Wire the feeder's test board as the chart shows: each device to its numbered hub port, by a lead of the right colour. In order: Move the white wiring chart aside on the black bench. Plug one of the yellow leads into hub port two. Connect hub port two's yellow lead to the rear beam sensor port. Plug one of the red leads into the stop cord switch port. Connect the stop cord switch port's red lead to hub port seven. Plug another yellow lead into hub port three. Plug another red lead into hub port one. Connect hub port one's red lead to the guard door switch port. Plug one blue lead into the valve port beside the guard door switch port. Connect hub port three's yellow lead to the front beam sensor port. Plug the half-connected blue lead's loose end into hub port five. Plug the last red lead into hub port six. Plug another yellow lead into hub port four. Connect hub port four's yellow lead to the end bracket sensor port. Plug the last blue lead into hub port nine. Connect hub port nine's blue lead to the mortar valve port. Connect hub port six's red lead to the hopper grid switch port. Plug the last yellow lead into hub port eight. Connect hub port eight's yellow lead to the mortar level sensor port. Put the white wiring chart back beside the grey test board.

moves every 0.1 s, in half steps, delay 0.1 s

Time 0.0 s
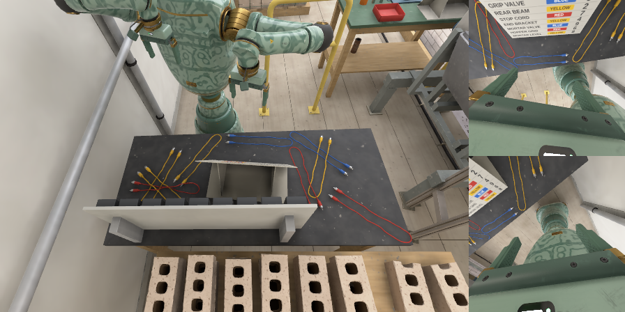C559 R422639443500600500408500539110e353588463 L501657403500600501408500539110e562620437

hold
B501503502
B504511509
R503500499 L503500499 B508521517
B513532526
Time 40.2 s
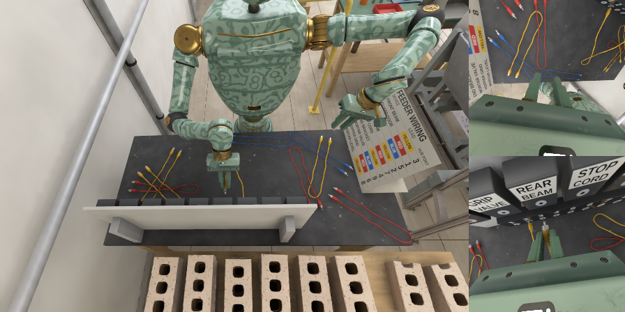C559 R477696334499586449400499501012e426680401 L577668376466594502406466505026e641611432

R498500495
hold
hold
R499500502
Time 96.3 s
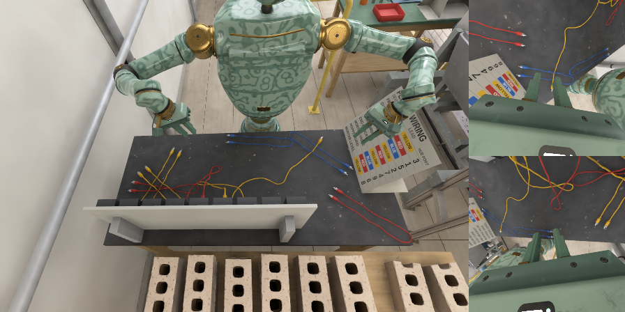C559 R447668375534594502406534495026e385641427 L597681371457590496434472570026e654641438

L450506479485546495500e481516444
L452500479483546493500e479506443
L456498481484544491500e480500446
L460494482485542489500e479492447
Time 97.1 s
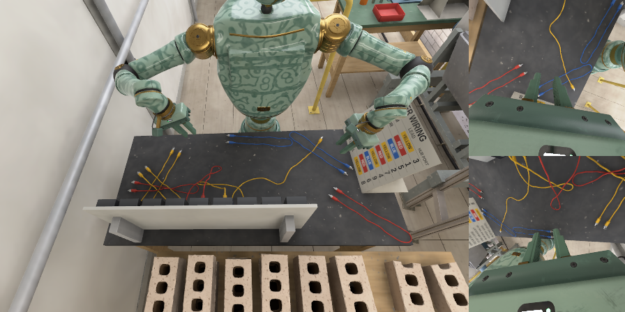C559 R447668375534594502406534495026e385641427 L580681363468595501487494599026e646643416

L487494490492518492500e490486478
L492494494494514493500e492490483
L494496498497508497500e495494491
hold
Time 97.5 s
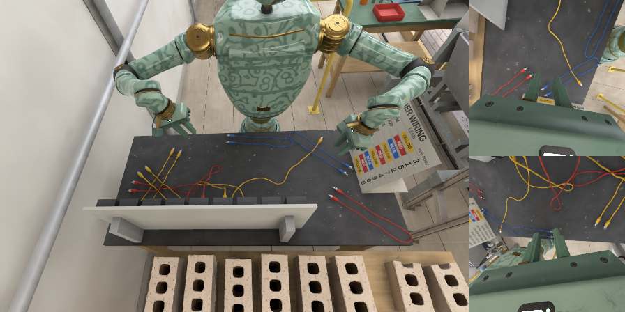C559 R447668375534594502406534495026e385642427 L578680361474597500500500600026e644640411

L500498500
hold
L500498500
L500500500500500500506
L503508497499506502500
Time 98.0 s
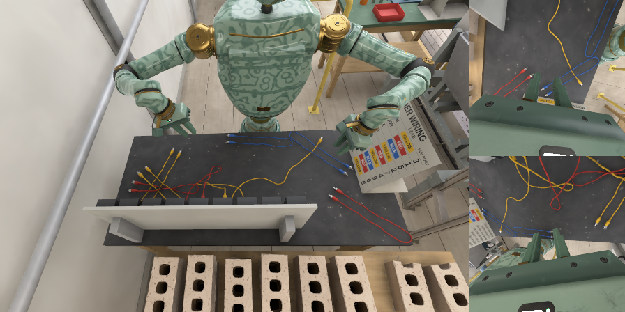C559 R447668375534594502406534495026e385641427 L577680361474597500500500600026e643640410

L512520492500514504500
L522542484502526512500
L533562473502538516500
L540578467504546521500
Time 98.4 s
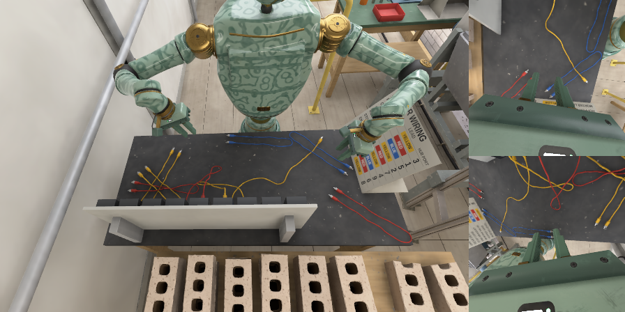C559 R447668375534594502406534495026e385641427 L581687358469595505514499599032e643643411

L544582464506550522500
L543582466506550520500
L540580467507550518500
L531566474506540516500
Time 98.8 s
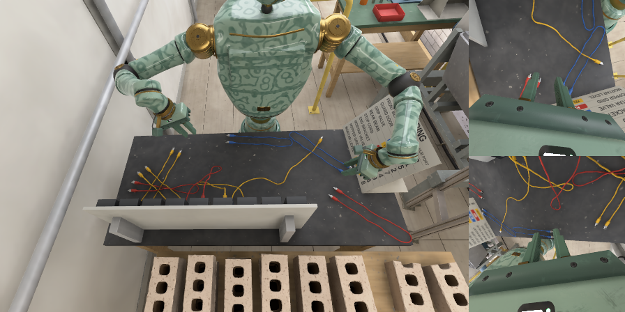C559 R447668375534594502406534495026e385641427 L590704351459589523548500588032e638652408

L521544483504526511500
L512522492503514503500
L503506497500506500500
L501500498
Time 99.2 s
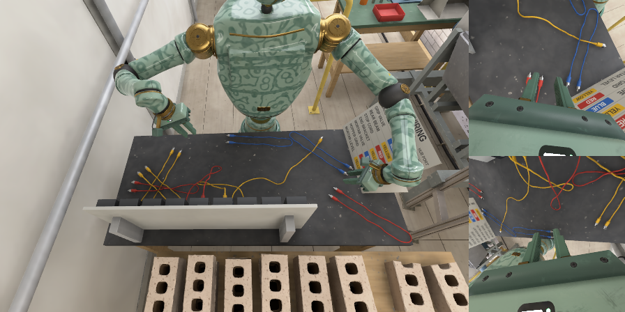C559 R447668375534594502406534495026e385641427 L594712347458584533562500578032e629657400

hold
hold
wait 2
L500512500
L501528498
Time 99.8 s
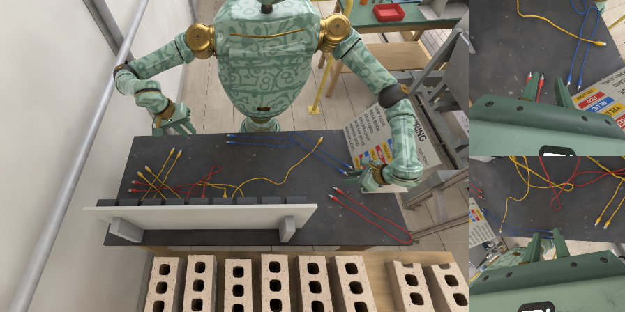C559 R447668375534594502406534495026e385641427 L594712347458585533563501578032e629657400

L500546496500502500500
L502556494
L500554496500502500500
L502538496
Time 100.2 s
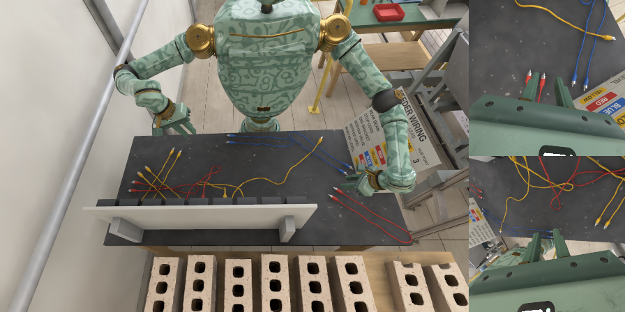C559 R447668375534594502406534495026e385641427 L594722346459585533563500577032e625661399

L501520498
hold
hold
hold
hold
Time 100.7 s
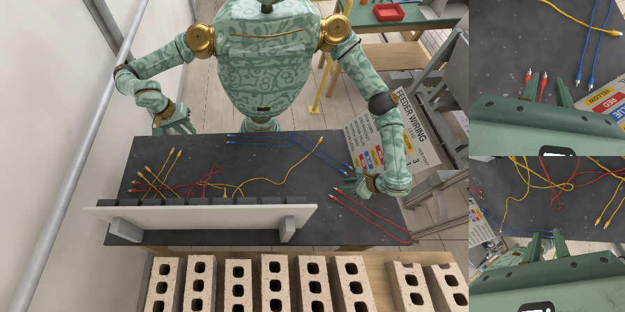C559 R447668375534594502406534495026e385641427 L594726345459585533564501577032e622663397

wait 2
L499514502
L499532502500502500500
L497550503
L497556503
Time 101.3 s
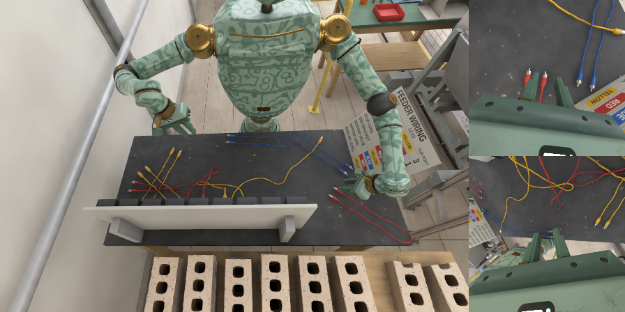C559 R447668375534594502406534495026e385641427 L594729346459585534564501577032e620664397

L497554503
L499542502
L500530500
L502520501
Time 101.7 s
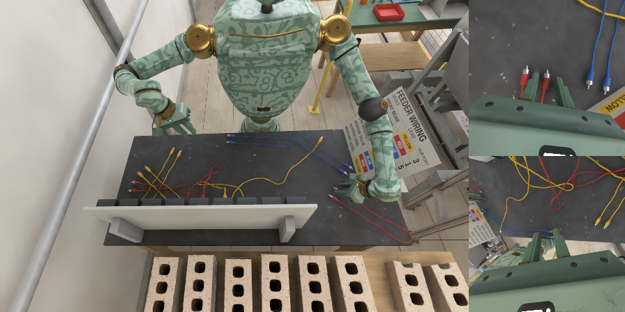C559 R447668375534594502406534495026e385641427 L593739346459585534564501577032e614668395

L500510500
L500510500500502500468
hold
hold
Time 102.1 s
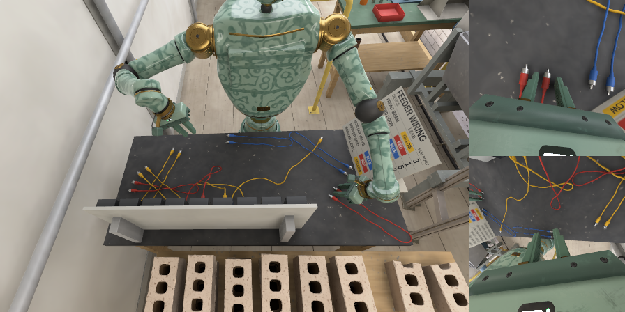C559 R447668376534594502406534495026e385641427 L594742346459585534565500576023e611668394

hold
hold
hold
L498500499498498499500
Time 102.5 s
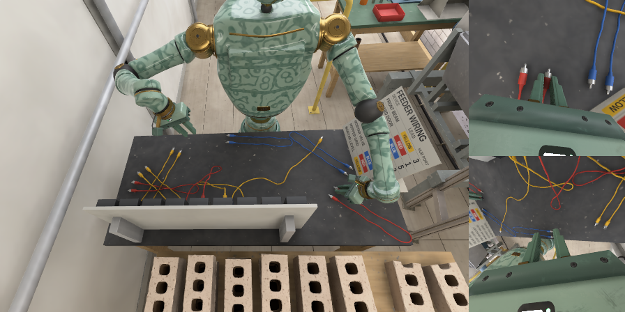C559 R447668376534594502406534495026e385641427 L594742346459585535565500576013e611668393

L496488498
L496466498498498499500
L491446500500494500500
L471446501500478500500
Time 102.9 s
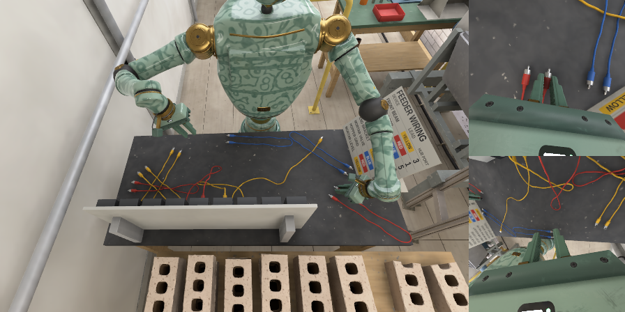C559 R447668375534594502406534495026e385641427 L593737345460585533564500577013e615668396

L448456499500460500500
L422468499500442500500e550500541
L403476497500428500500
L393482500499420502500
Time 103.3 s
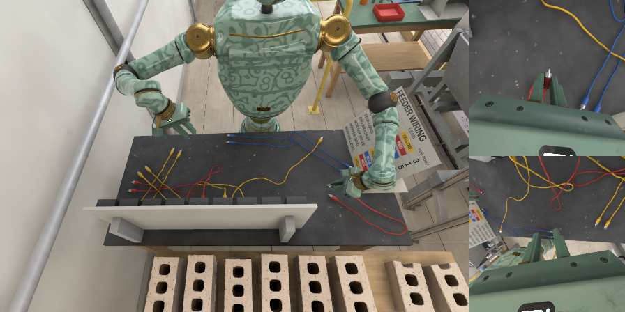C559 R447668375534594502406534495026e385641427 L580729345452586518536500593013e625667403

L392482497499420502500
L395484496500422500500
L395486496500422500500
L396486498498422499500
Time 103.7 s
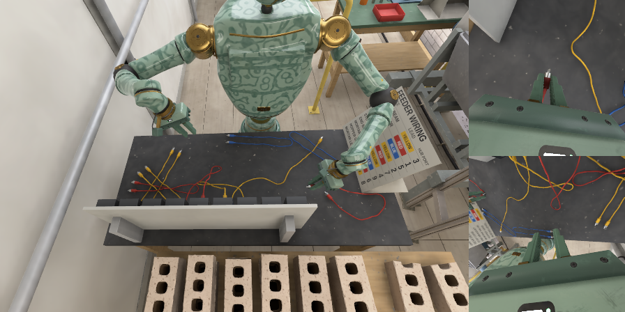C559 R447668375534594502406534495026e385641427 L558726345450586489479500598013e629669408

L398484499498424499500
L394484498498424499500e427546477
L397484497498424499500e403552473
L399484496498424499500e384550471
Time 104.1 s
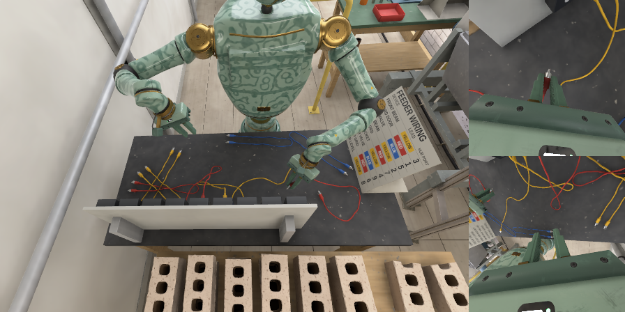C559 R447668375534594502406534495026e385641427 L539723345461586468437500577013e619675405

L402484499498426499500
L402486499498426499500
L406486496498430499500
L423496486499442497500
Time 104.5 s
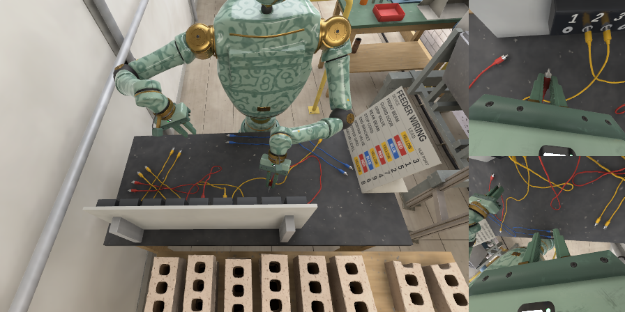C559 R447668375534594502406534495026e385641427 L516719344485586451404500528013e593684400

L442508477501456498500
L468520462500476500500
L489528456500490500500
L499526462
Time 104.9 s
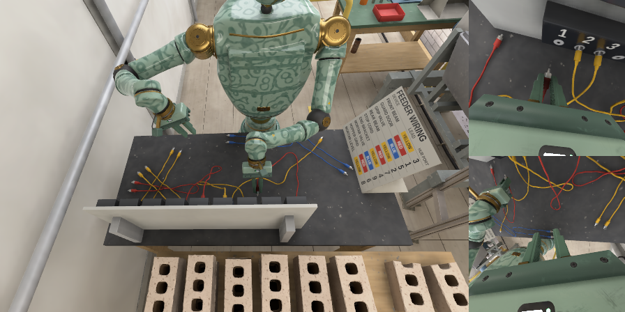C559 R447668375534594502406534495026e385641427 L505721338500586449400500501013e570684398

L500518474
hold
L503504497
hold
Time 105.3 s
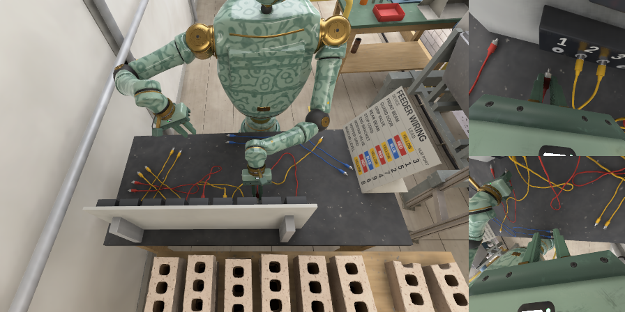C559 R447668375534594502406534495026e385641427 L505724333500586449400500501013e568682396

hold
hold
L500498500
hold
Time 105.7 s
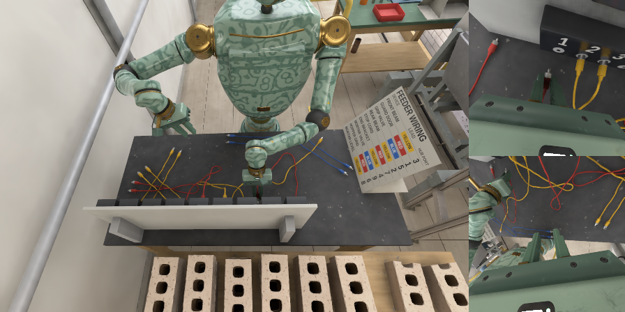C559 R447668375534594502406534495026e385641427 L505725333500586449400501501013e568682396

hold
hold
hold
hold
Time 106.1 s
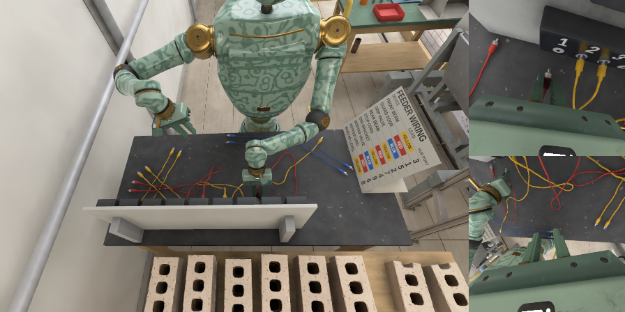C559 R447668375534594502406534495026e385641427 L505725333500586449400501501013e568682396

hold
hold
hold
hold
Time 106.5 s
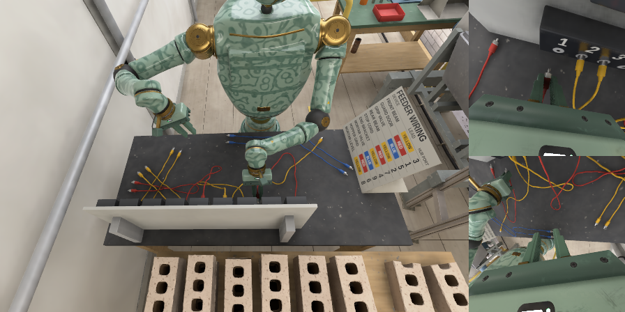C559 R447668375534594502406534495026e385641427 L505725333500586449400501501013e568682396

L496498494
L490496487
L486494483
L487494484
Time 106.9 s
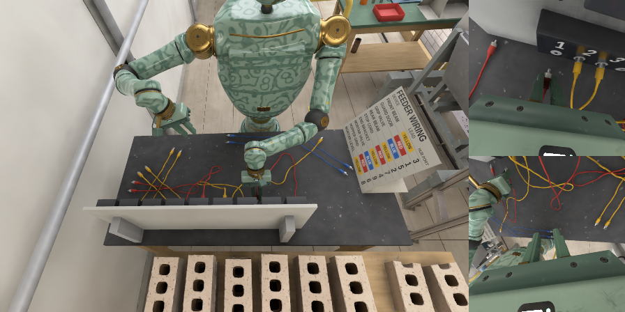C559 R447668375534594502406534495026e385641427 L504724331500586449400501501013e567681396

L492496483
L497498481
L500498480
L502498481
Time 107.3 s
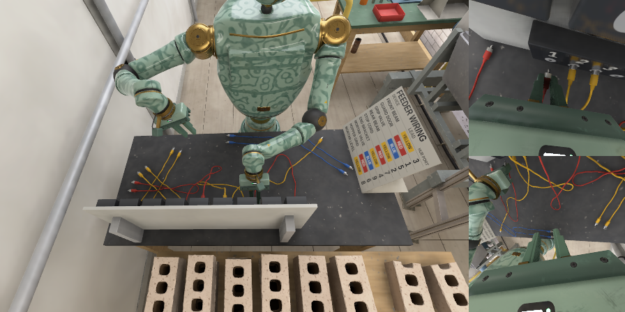C559 R447668375534594502406534495026e385641427 L502724327500586449400501501013e564678394

L502498481
L501498478
L500500476
L500498476
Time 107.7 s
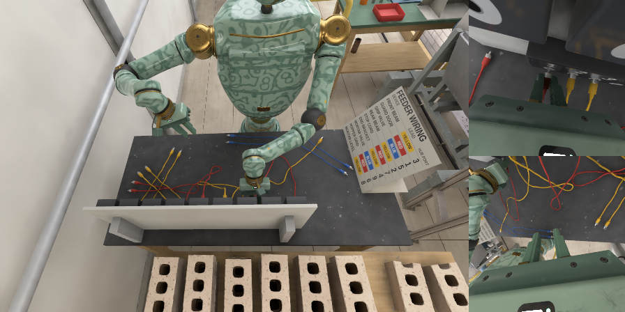C559 R447668375534594502406534495026e385641427 L503724323500586449400501501013e562675392

L500498480
hold
hold
hold
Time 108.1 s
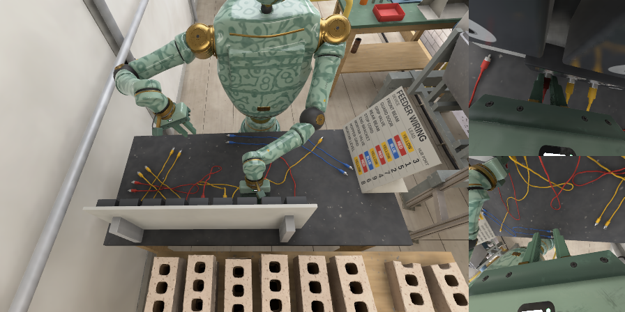C559 R447668375534594502406534495026e385642427 L503724321500587450400501501013e560673391

L501498487
L501500483
hold
hold
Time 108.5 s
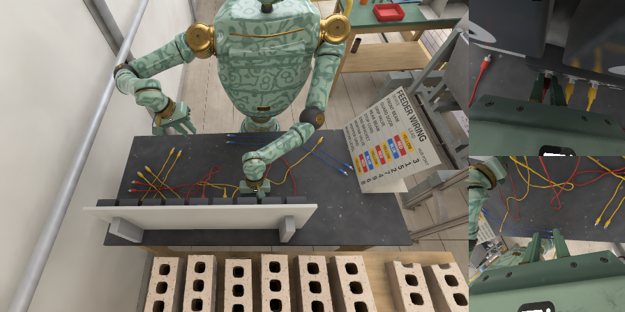C559 R447668376534594502406534495026e385641427 L503724321500587450400501501013e560673391

hold
L500500491e508496497
L501500498495500502512
L500500500
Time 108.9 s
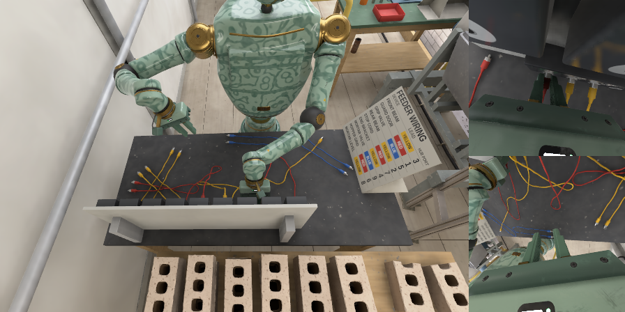C559 R447668375534594502406534495026e385641427 L503724321500586450400501501018e560673391

hold
hold
L501498503
L501492507
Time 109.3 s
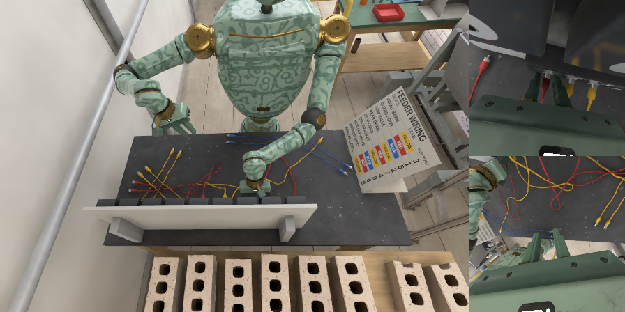C559 R447668375534594502406534495026e385641427 L502724321500586449400500501025e562674391

L501484518
L499472537
L501462553
L504460567
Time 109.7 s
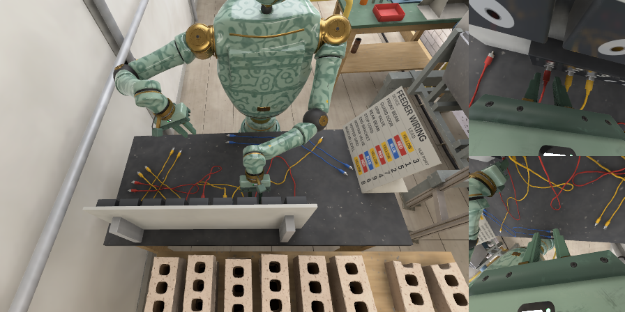C559 R447668375534594502406534495026e385641427 L503720326499586449400500501025e564676392

L511464570499502497507e527532523
L532480547496504498500
L554500512494508499500
L576518476489510500500
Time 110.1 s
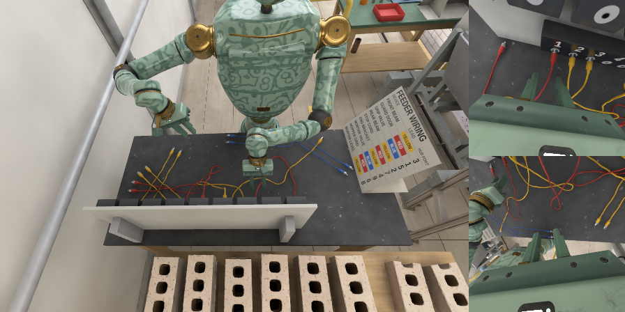C559 R447668375534594502406534495026e385642427 L507714338498585447400500504032e571682396

L589528456487512499500
L597534446487514501500
L596534444488514502500e597482503
L593532447488514502500e587478505
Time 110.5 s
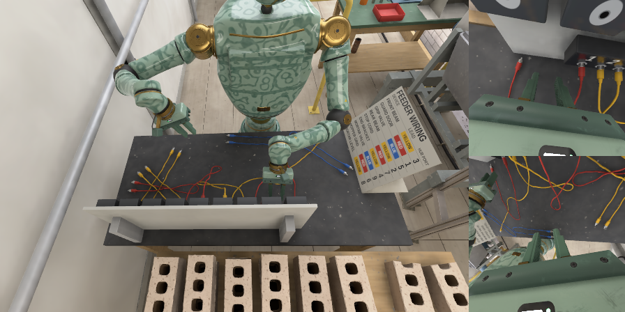C559 R447668375534594502406534495026e385642427 L525720328493580440401501513032e589683398

L584528452488512502500e572482510
L566524463490510502500e552488510
L543514475
L521506487497502501500
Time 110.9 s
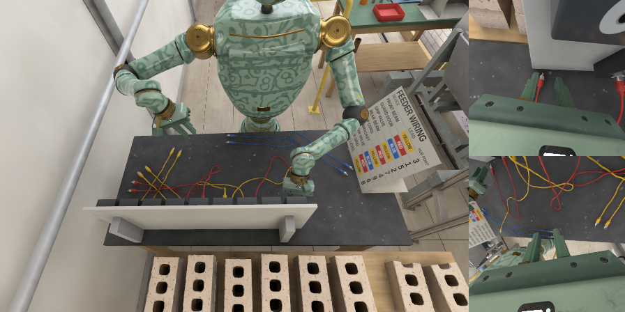C559 R447668375534594502406534495026e385642427 L541726319487575435402501521032e604679399

hold
L502500501
hold
hold
hold
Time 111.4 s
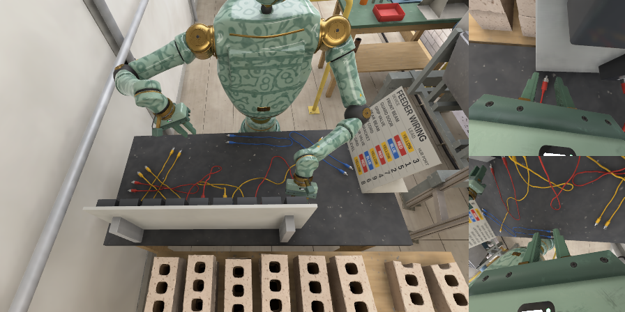C559 R447668375534594502406534495026e385642427 L543727318486575435402501521032e606679399

hold
L497514501500502500497
L496528500500504500500
L495542502500506500500
L495548502
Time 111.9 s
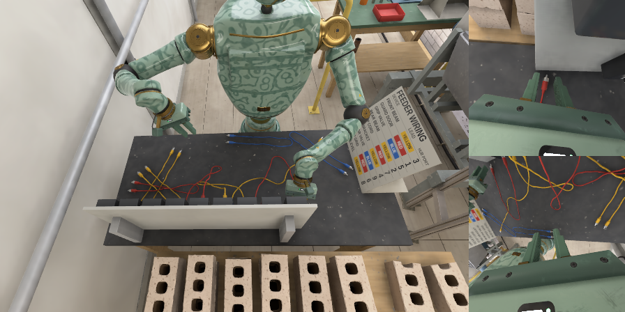C559 R447668375534594502406534495026e385642427 L542730318486575435403501522029e605679400

L497546501
L500536500500502500500
L499526502
L501518503
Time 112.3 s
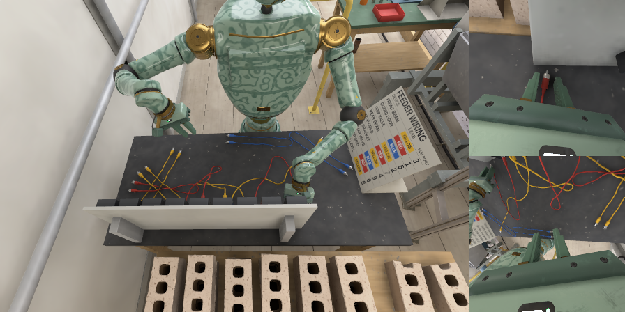C559 R447668375534594502406534495026e385642427 L541739318484575436403501525029e603682401

hold
L502506501500500500471
hold
hold
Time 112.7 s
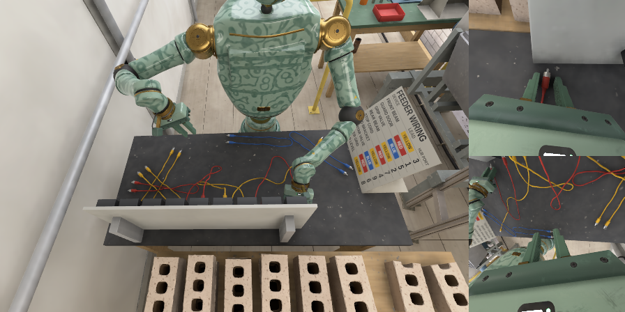C559 R447668375534594502406534495026e385642427 L541741318483574435403500525025e602682401

hold
hold
hold
hold
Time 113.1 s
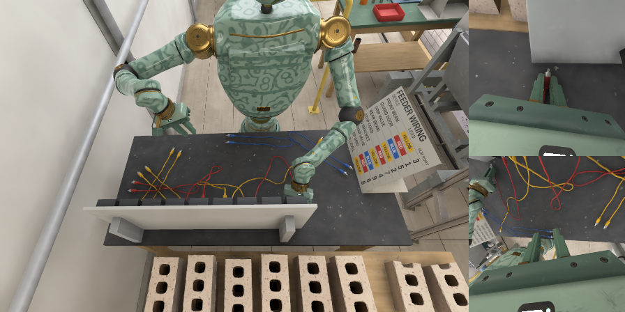C559 R447668375534594502406534495026e385642427 L541741318483574435403500525013e602682401

L504496500
L504484500
L499460502500498500500
L492442508e512484492
L479430517500494500500e506486492
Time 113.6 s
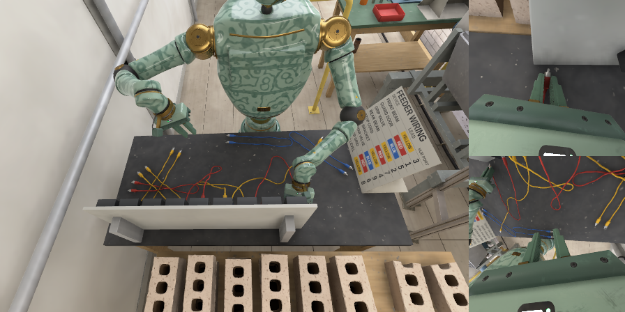C559 R447668375534594502406534495026e385642427 L541737318484575435403500525013e604682401

L467426527501492498500
L454422537503488499500
L446424544502486501500
L442422549500486500500
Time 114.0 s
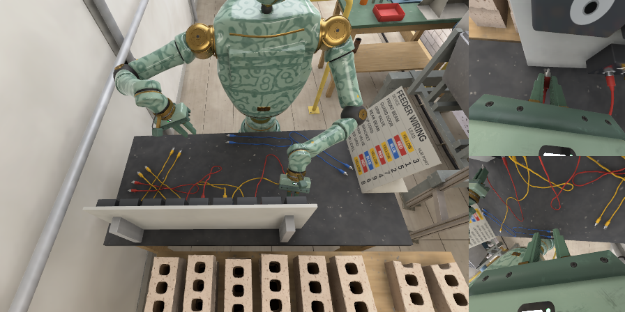C559 R447668375534594502406534495026e385641427 L535722324488575435402501519012e602680400

L442422549501486498500
L440422548503484499500e427508488
L441424544503484499500
L449432532501486498500
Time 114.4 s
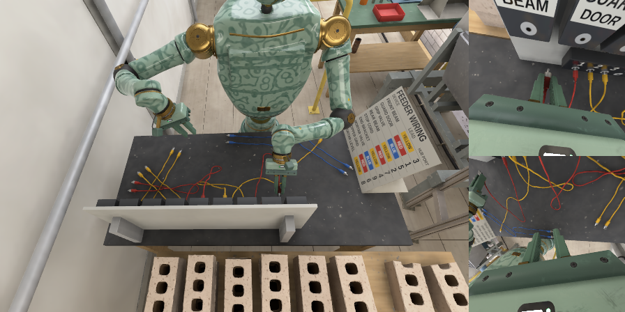C559 R447668375534594502406534495026e385641427 L525708332493576435401500511012e591683398

L459448513500490500500
L474468484500494500500
L487484464500496500500
L495494461
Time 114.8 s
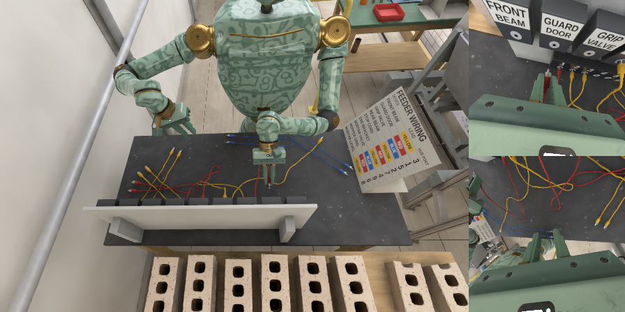C559 R447668375534594502406534495026e385641427 L515695336500576435400501501012e577682396

L499498471
hold
L502500496
hold
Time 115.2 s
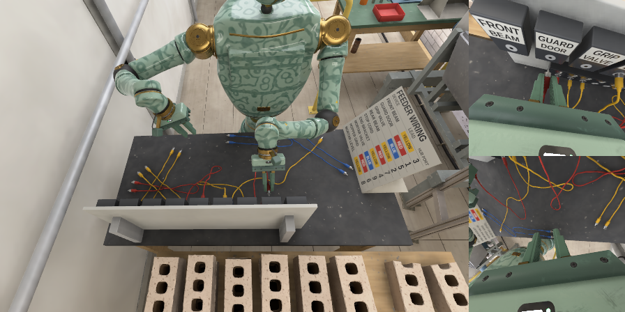C559 R447668375534594502406534495026e385641427 L514694330500576435400501501012e576679393

hold
hold
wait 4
L501500494500502500500
L502500486
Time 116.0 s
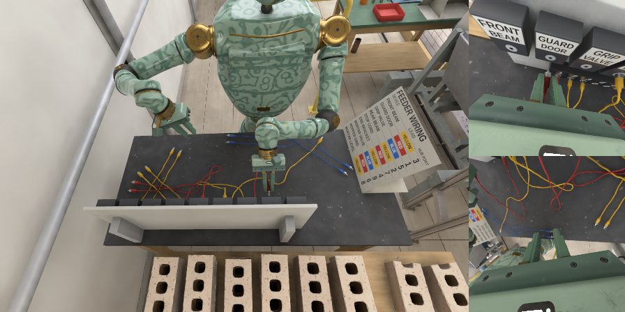C559 R447668375534594502406534495026e385641427 L514695330500576435400501501012e576679393

L503500484500502500500
L501500487e508490491
L498500488
L500498485
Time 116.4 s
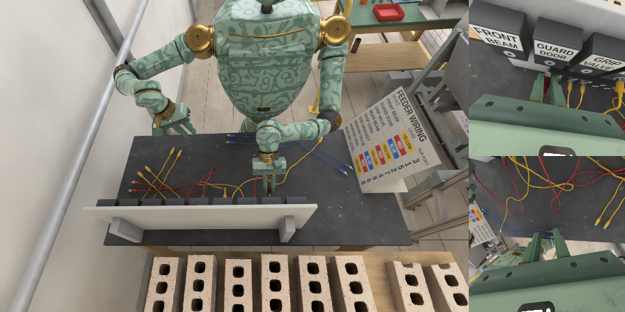C559 R447668375534594502406534495026e385641427 L515695327499576435400501502012e577677392

L500498480
L501498478
L500500476
L501500472
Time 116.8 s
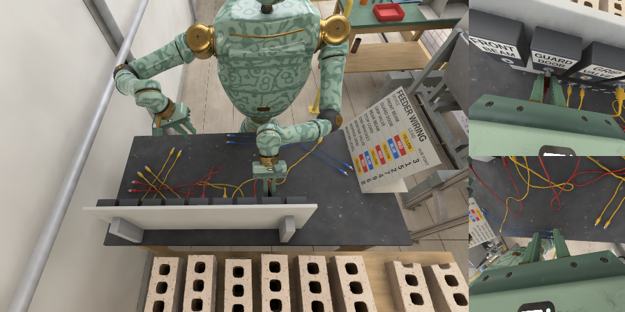C559 R447668375534594502406534495026e385642427 L515695323499576435400501502012e576675390

L501500477497500501500
L501500483
hold
hold
L501500494
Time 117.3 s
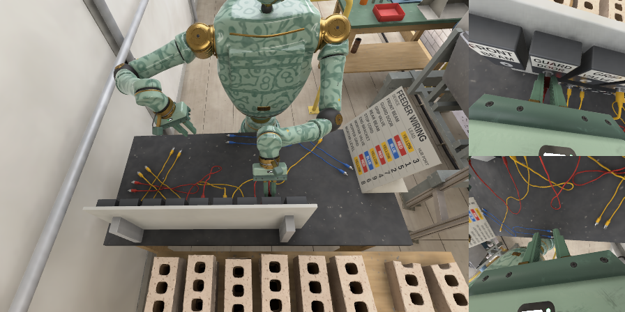C559 R447668376534594502406534495026e385642427 L515695321499577436400501502012e576674389

L500500500496500500513
hold
L500500500
hold
